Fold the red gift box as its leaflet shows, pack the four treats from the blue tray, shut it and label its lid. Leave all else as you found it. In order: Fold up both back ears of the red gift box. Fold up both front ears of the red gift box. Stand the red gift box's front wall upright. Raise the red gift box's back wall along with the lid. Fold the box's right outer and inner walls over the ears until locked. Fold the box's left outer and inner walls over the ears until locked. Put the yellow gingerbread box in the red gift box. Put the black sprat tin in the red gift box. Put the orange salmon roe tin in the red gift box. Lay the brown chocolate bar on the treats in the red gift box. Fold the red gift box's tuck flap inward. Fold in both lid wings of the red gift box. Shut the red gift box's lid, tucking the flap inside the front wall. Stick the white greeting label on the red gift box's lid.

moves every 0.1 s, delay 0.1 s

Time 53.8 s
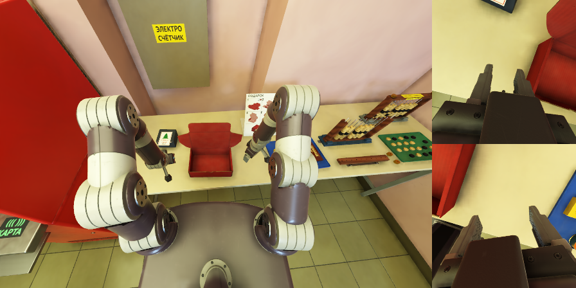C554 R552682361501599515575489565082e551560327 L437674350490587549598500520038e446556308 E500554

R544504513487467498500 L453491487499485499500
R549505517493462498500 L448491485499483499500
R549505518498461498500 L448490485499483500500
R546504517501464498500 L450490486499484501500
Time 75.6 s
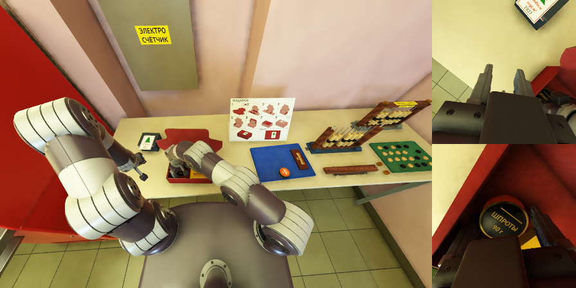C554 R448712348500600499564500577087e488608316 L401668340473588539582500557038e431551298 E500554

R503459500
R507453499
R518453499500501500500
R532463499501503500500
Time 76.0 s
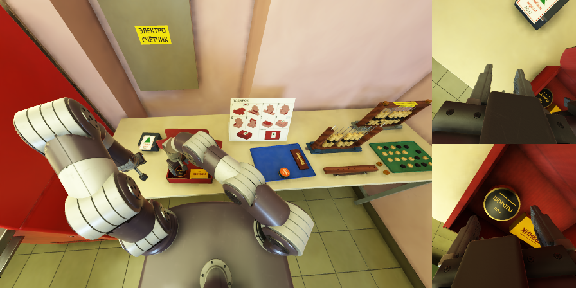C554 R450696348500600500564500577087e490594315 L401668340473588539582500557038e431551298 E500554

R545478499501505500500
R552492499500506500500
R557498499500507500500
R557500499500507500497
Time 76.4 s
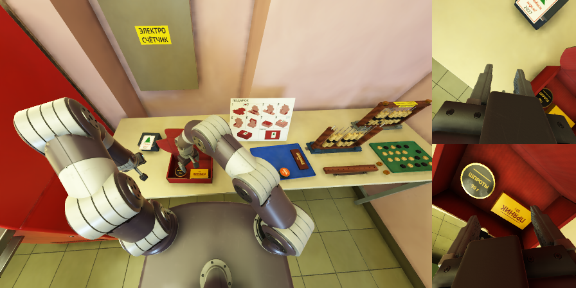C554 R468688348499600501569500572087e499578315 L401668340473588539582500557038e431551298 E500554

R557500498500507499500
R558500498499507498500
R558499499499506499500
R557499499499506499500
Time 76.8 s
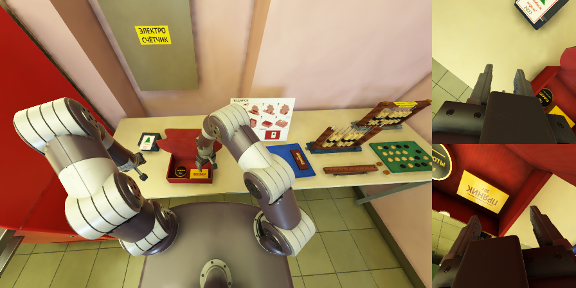C554 R491688348499600501576500565084e510570319 L401668340473588539582500557038e431551298 E500554

R557500499498507499500
R558500498498507499500
R558500499498507499500
R558500498498508500500
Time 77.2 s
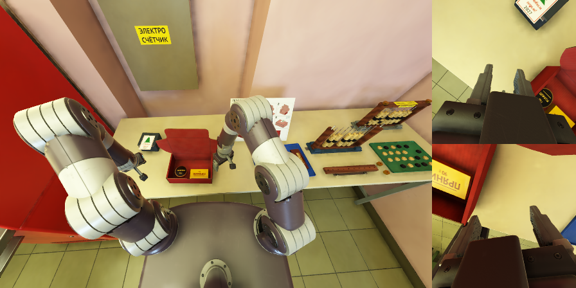C554 R514688348499600498582502558084e524567322 L401668340473588539582500557038e431551298 E500554

R557501499499508500500
R557501499499508500500
R557501498499509500500
R557501499499510501500
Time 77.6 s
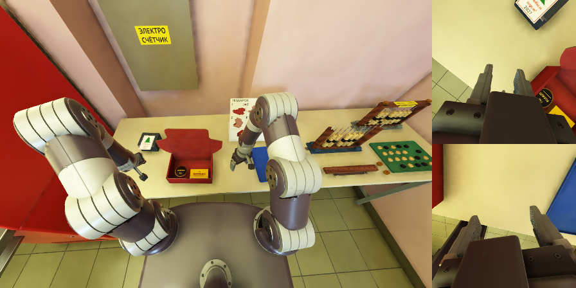C554 R537688348497600496588504548084e540565326 L401668340473588539582500557038e430551298 E500554

R557502499500510501500
R558502498501510501500
R558502498503510500500
R557501498505509500500
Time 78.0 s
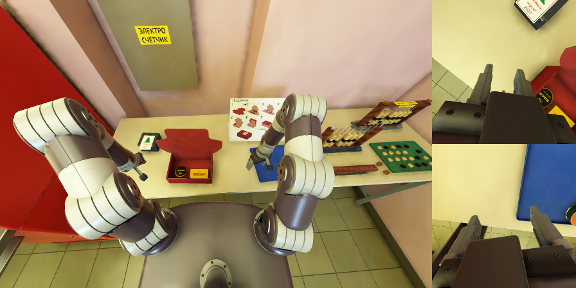C554 R560689348494600497593507535084e557566326 L401668340473588539582500557038e430551298 E500554

R558501498506510500500
R557502498506510499500
R557503498505510498500
R557505498505510498500
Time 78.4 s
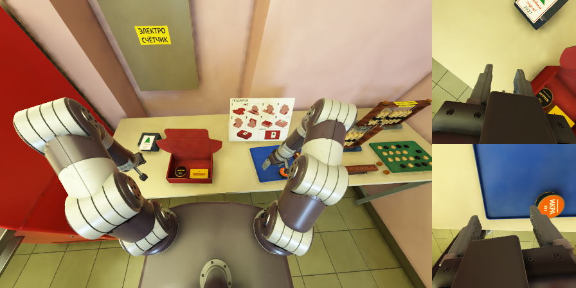C554 R583690348493600506597505522084e574567321 L401667340473588539582500557038e430551298 E500554

R553508498506509498500
R546511498506508498500
R535511498505506497500
R523509499504504497500
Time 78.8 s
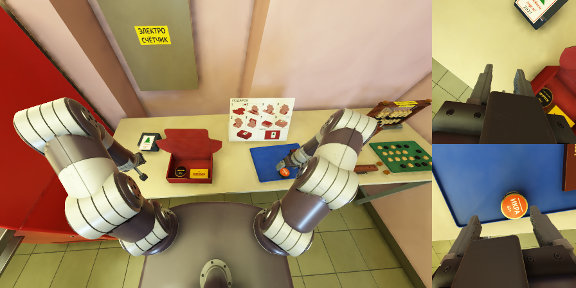C554 R603693348496599515599503511084e586572316 L401667340473588539582500557038e430551298 E500554

R512505499
hold
R500499499500501499500
hold
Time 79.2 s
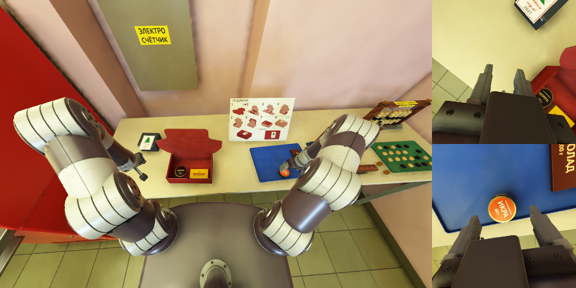C554 R607695348498599517600500508084e590575315 L401667340473588539582500557038e430551298 E500554

hold
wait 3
R499500499
hold
R499499499
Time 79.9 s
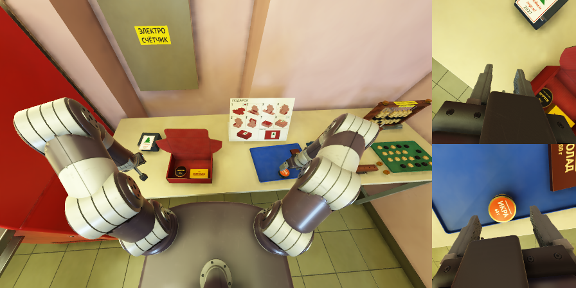C554 R607695348499599517600500508084e589575315 L401667340473588539582500557038e430551298 E500554

hold
hold
R499508498
R498516498500499500500
R497521498e505518505
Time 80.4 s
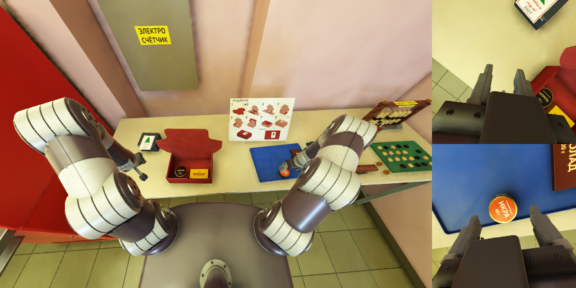C554 R607698348499599517600500508084e589576316 L401667340473588539582500557038e430551298 E500554

R497522498501499501500e505519505
R499520498e503519502 Le501501499
R500518499
R500515499
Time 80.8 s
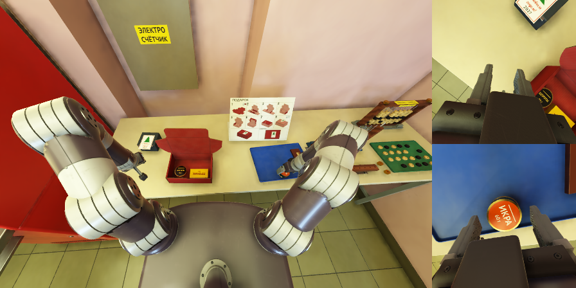C554 R606706347498598517600501509084e591583317 L400666340473588539582500557038e430551298 E500554

R499513499
R499507499
hold
hold
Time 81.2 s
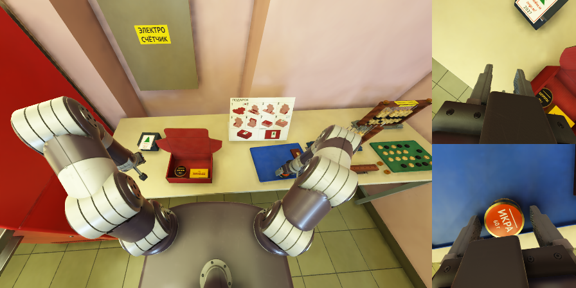C554 R606711347498598518600501509084e591589317 L401666340473588539582500557038e430551298 E500554

R500499499500500499473
hold
hold
hold
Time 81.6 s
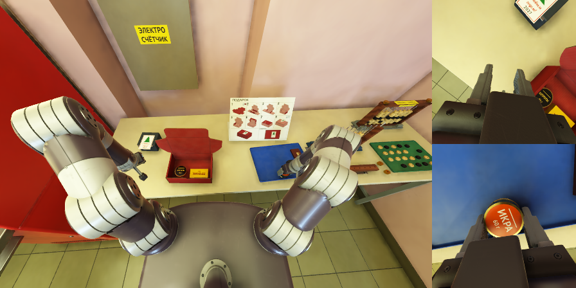C554 R606711347498598517600500509059e591589318 L401666340473588539582500557038e430551298 E500554

R500497500
R500489500
R500480499
R500474499
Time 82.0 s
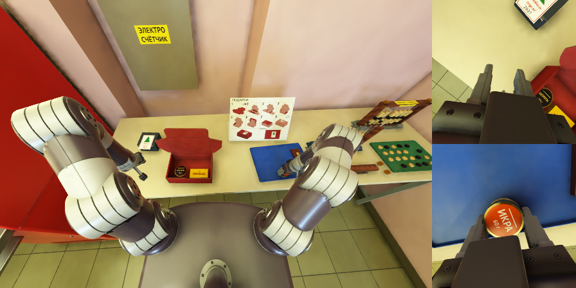C554 R606708347498598517600500509059e591587317 L400666340473588539582500557038e430551298 E500554

R499474498
R499482499
hold
hold
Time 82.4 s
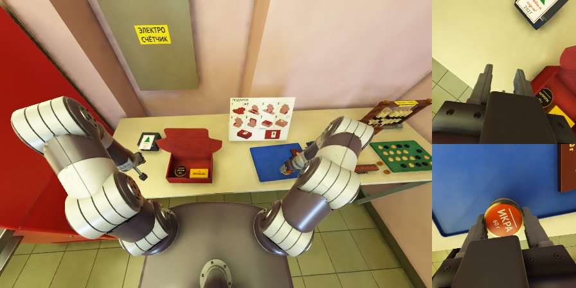C554 R606699347499598518600500509059e590578316 L401666340473588539582500557038e430551298 E500554

hold
R489487499499500501496
R477475499497501502500
R465469500496501502500
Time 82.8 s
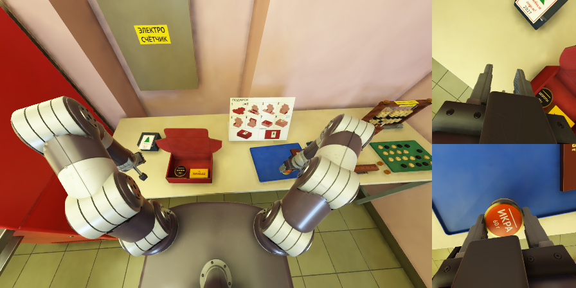C554 R603696347498599516600501509059e589577316 L400666340473588539582500557038e430551298 E500554

R456473500496501502500
R448481501497501502500
R445489501496501502500
R445494501496501501500
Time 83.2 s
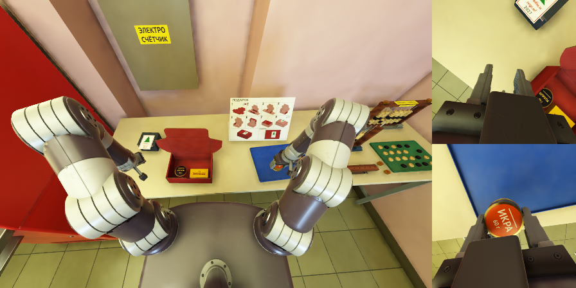C554 R585687347496599511600503507059e578565319 L401667340473588539582500557038e430551298 E500554

R444496501496501500500
R443497501496501500500
R443496501496501500500
R444496501496501499500e457497510
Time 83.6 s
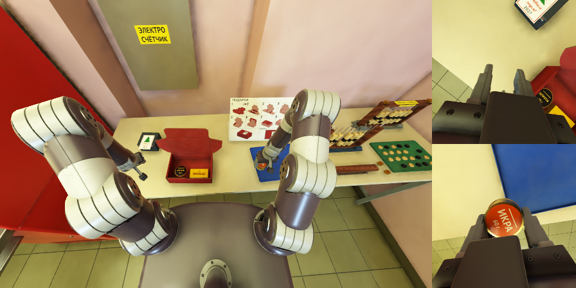C554 R562686348497600505600502505059e562562324 L401667340473588539582500557038e430551298 E500554

R443496501497501498500e454498508 Le497498503
R443497501499501498500
R444498502502500498500
R444498503504500499500
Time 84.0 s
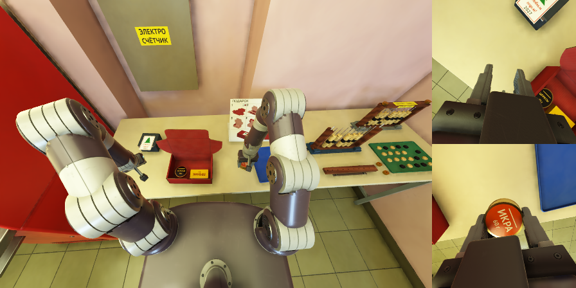C554 R539687348502600502600498503059e543563326 L401669340473588539582500557038e430552299 E500554

R444497504505501500500
R445498505505501501500
R445499506504501501500
R445499507504501501500
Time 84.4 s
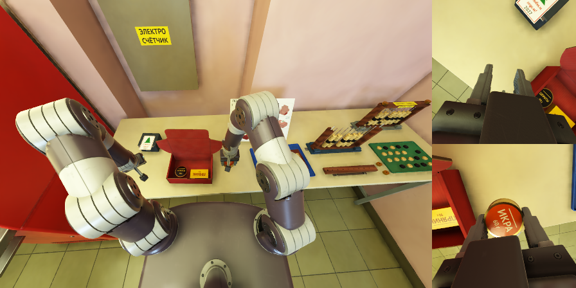C554 R517686351503600508600497502059e527564323 L401668340473588539582500557038e430552299 E500554

R445499508504500502500
R444499508504500502500
R446500508504501503500
R452509511504500503500
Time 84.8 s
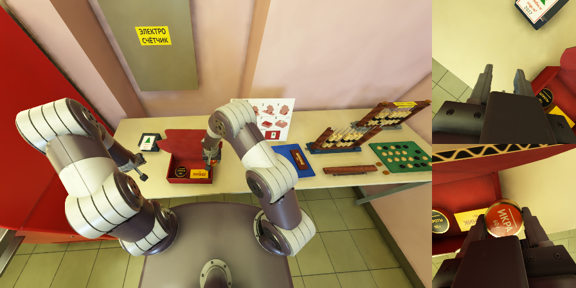C554 R494686354503599513600497501059e513567319 L401668340473588539582500557038e430552299 E500554

R461520514503500503500
R474533515
R485541514
R494542509
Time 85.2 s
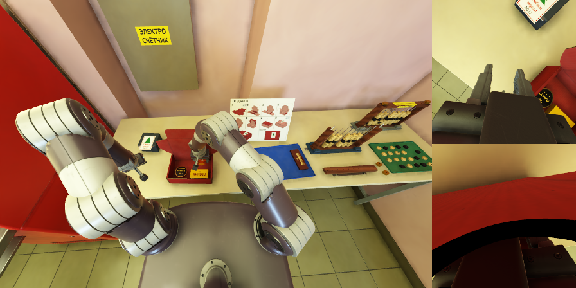C554 R480697360500599516600499501059e504579321 L401668340473588539582500557038e431552299 E500554

R499537503502500501500
R501528500
R501519499501500501514
R500509499
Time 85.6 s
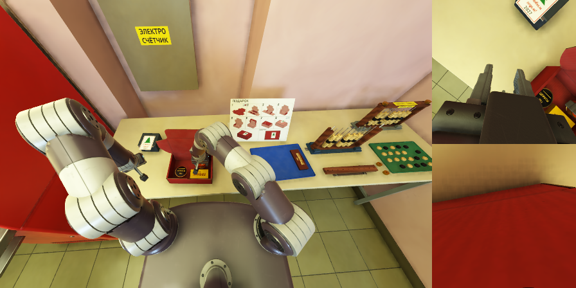C554 R478711362500598517600500500059e501593324 L401668340473588539582500557038e430552299 E500554

R500502499500500500500
R501500499
hold
hold
hold
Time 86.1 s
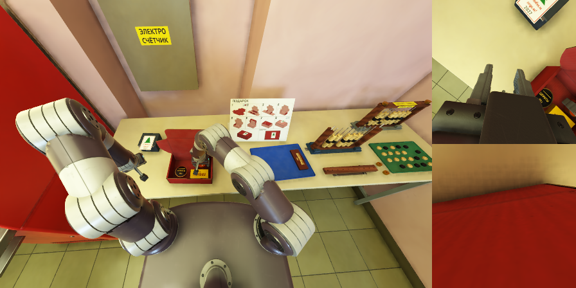C554 R478713362500599517600500500073e501595325 L401668340473588539582500557038e430552299 E500554

hold
hold
R502499499
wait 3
R501486499
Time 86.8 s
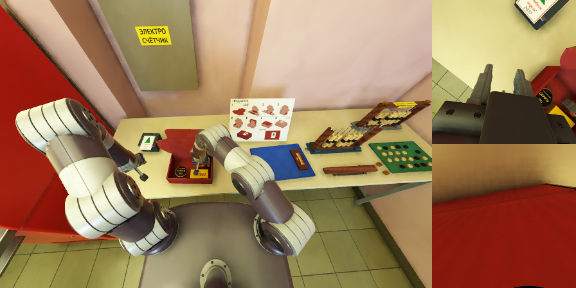C554 R479713362500599517600500500073e501595325 L401668340473588539582500557038e430552299 E500554

R502472498
R503458495
R507452491
R518454486499500499500
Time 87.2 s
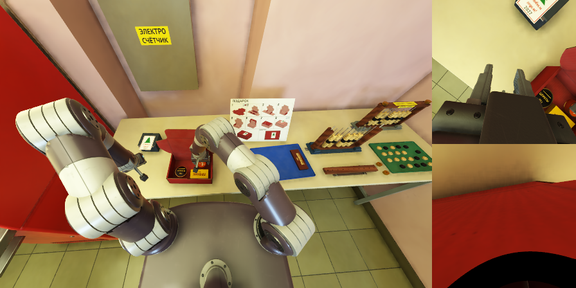C554 R479700360499598518600500501073e502586323 L401669340473588539582500557038e430552299 E500554

R531464482497500498500
R545480483496499498500
R553493486496499498500
R558500489495499498500
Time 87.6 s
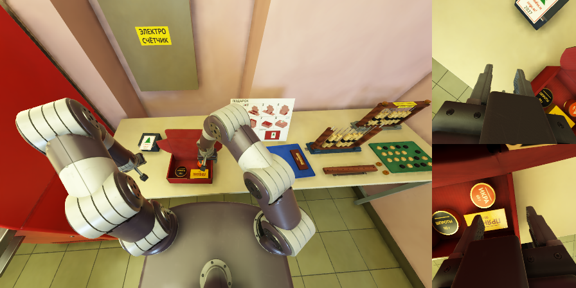C554 R493688355501599514600499502073e510570319 L401668340473588539582500557038e430552299 E500554

R558501490495499498500
R558500491496499499500
R559500491496499499500
R559500495495500500500
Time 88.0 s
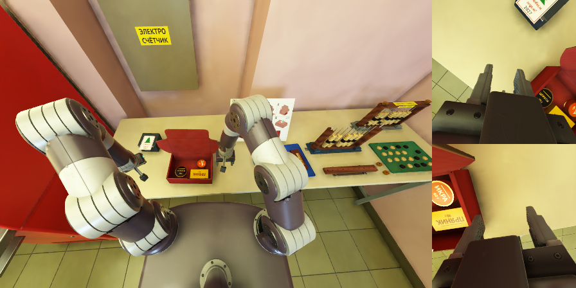C554 R517688351502600508600498503073e523566322 L401669340473588539582500557038e430552299 E500554

R558501499495499500500
R559501504495499501500
R558501507496499502500
R559501510498499502500
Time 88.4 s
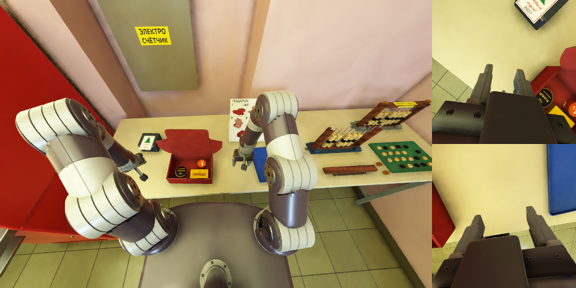C554 R540689351500600501600500505073e540565327 L401668340473588539582500557038e430552299 E500554

R559501510501498502500
R558501510503498501500
R557501510503499501500
R558502511503499501500
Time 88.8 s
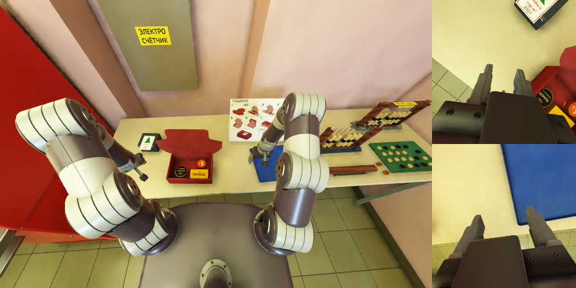C554 R563689356496600502600504507073e559567328 L401668340473588539582500557038e430552299 E500554

R558502511503498500500
R557501511503498499500
R558501511503499499500
R557501511503499499500
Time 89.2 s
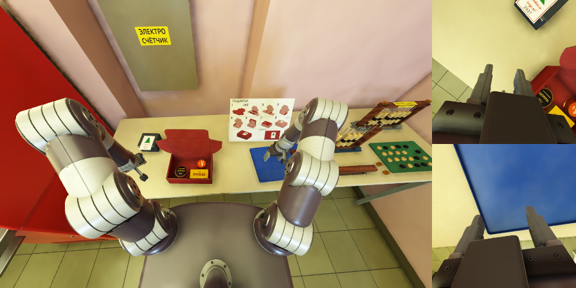C554 R586690361494600506599505510073e574571327 L401668340473588539582500557038e430552299 E500554

R557501511503498499500
R558501511503498498500
R558501511502498498500
R557504511502498498500
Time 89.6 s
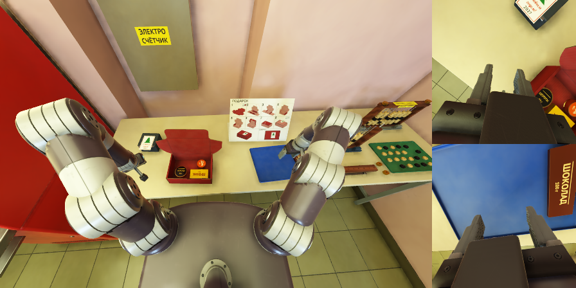C554 R609691366494599509599504513073e587578325 L401668340473588539582500557038e430552299 E500554

R554507510503499498500
R549513509503499497500
R543518508502499497500
R530518506
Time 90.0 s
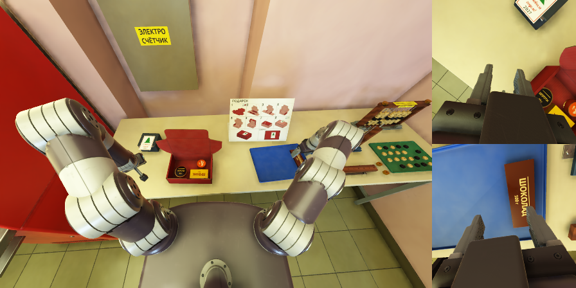C554 R630695371496599512599502515073e598590324 L400668340473588539582500557038e429552299 E500554

R519513503
R509506502
R502501500501500499500
hold
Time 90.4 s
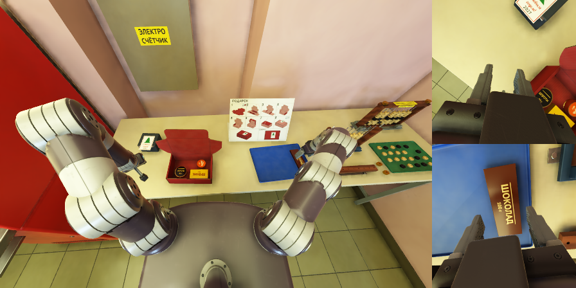C554 R638700372497599512599501515073e602601323 L400668340473588539582500557038e429552299 E500554

hold
R500499499
hold
hold
R499499499
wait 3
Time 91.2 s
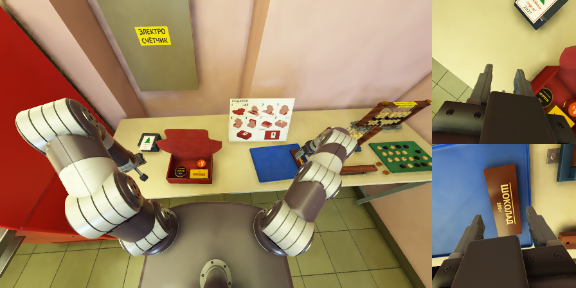C554 R638700372497599513599501515073e602601324 L400668340473588539582500557038e429552299 E500554

R500507501
R501516501500502499500
R501522501
R501521501501502499500
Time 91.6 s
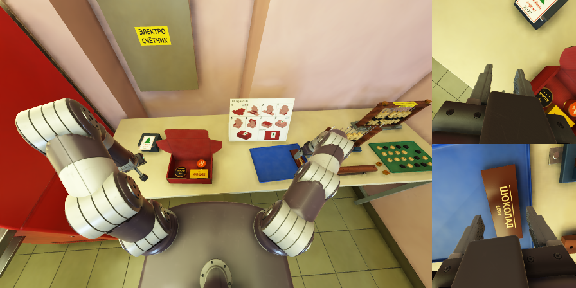C554 R638705373498599512599500514073e602604324 L401668340473588539582500557038e430552299 E500554

R500518500501501500500
R500514499
R499507499
R499502499
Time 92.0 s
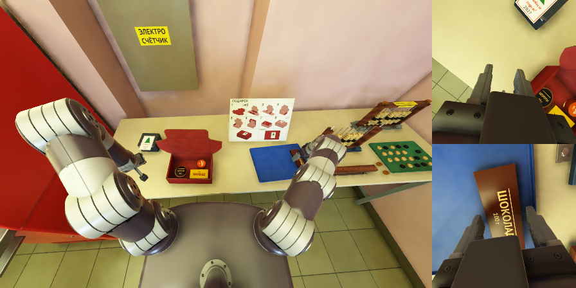C554 R638712373498599513599500513073e602612324 L400668340473588539582500557038e429552299 E500554

hold
R500499499500500500482
hold
hold
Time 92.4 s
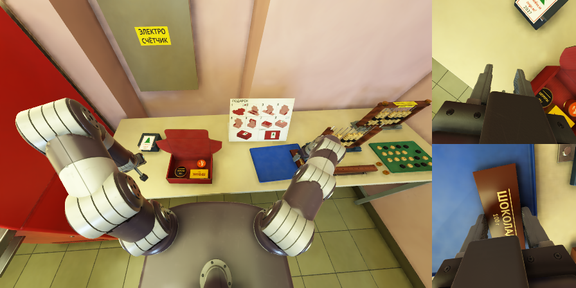C554 R638713373498599513599500513057e602613324 L401668340473588539582500557038e430552299 E500554

hold
R499497499
R499489499
R499479500
R499472500
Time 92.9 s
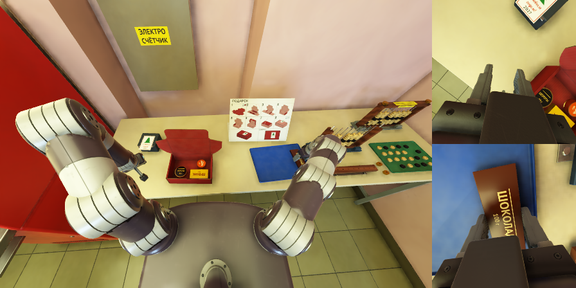C554 R638711373498599513599500513058e602612324 L400668340473588539582500557038e429552299 E500554

R499472499
R499481498
hold
hold
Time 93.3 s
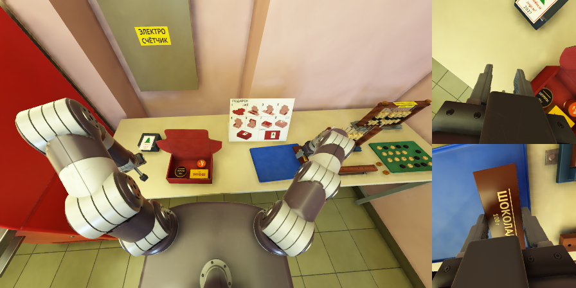C554 R638702373498599513599500513058e602603324 L401668340473588539582500557038e430552299 E500554

hold
R489487498500496500496
R477474495500492500500
R463468492500489499500
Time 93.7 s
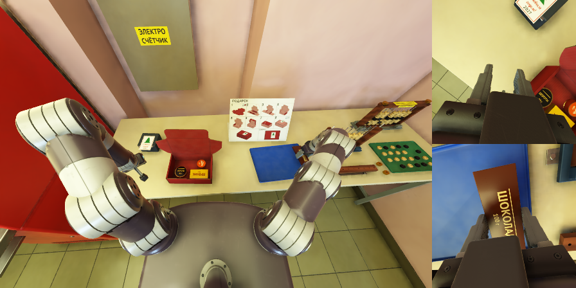C554 R636700372498599513599500515058e601600324 L400668340473588539582500557038e429552298 E500554

R452472489499486500500
R446481488499484501500
R444490488499484501500
R442495487500484501500
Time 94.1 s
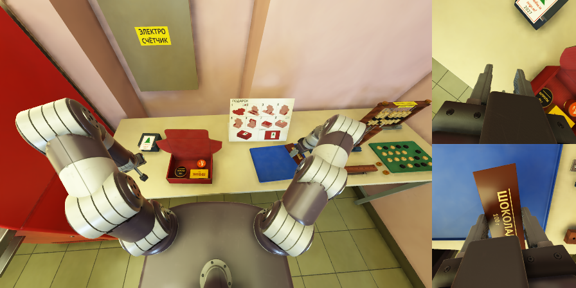C554 R620690369497599512595499533058e593582324 L401668340473588539582500557038e430552299 E500554

R442497487500484501500
R442498487500484501500
R442498486499484500500
R442498486498484501500
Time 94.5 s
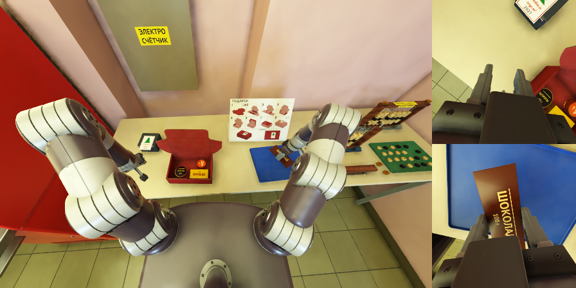C554 R596689364494599512585499553058e581573324 L401668340473588539582500557038e430552299 E500554

R443498487497484502500
R442498487497484502500
R442497486497484501500
R443497486497485501500
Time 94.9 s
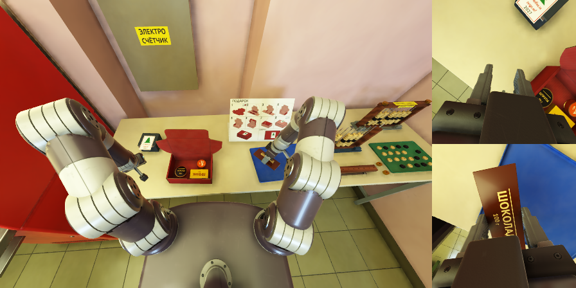C554 R573688359491599506571502571058e568568325 L401668340473588539582500557038e430552299 E500554

R443498487497484501500
R443498487497484501500
R443498487497484501500
R443498488498485501500
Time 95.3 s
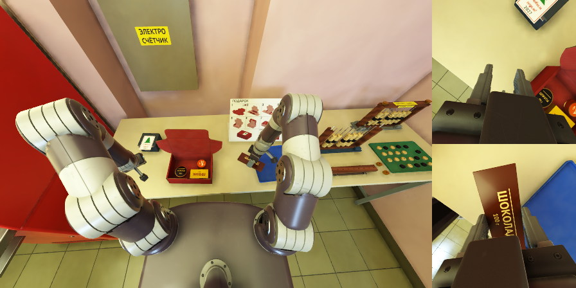C554 R549688353490600500553505585058e553566326 L401668340473588539582500557038e430552299 E500554

R442498488499486501500
R442498490500487501500
R442498493501488501500
R442498495502489501500
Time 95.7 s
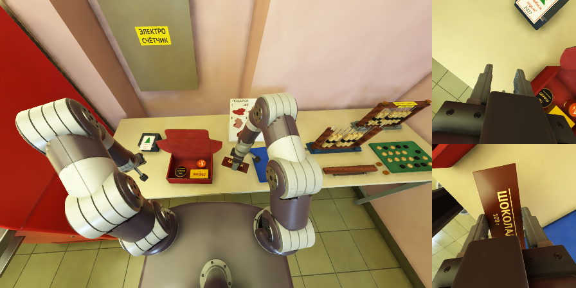C554 R526687349491600496535507593058e537565325 L401668340473588539582500557038e430552299 E500554

R442498496503489502500
R442498497503490502500
R442498497503491502500
R443499497502491502500
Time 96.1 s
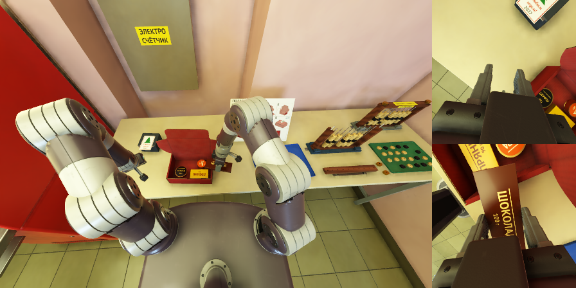C554 R502687348491600499520503598058e522567321 L401668340473588539582500557038e430552299 E500554

R442499497502490503500
R442498497502490503500
R444501497502491503500
R453515497501493502500
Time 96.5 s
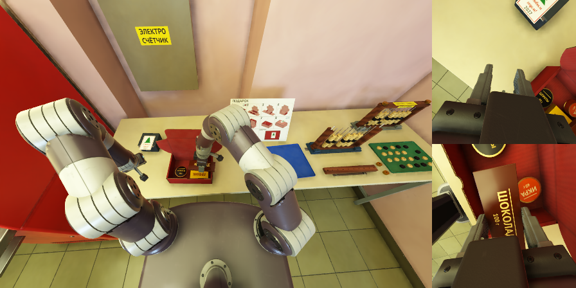C554 R479687347489599500507501600058e509571317 L401668340473588539582500557038e430552299 E500554

R464530497500495501500
R478539498500497501500
R489538499
R497530499
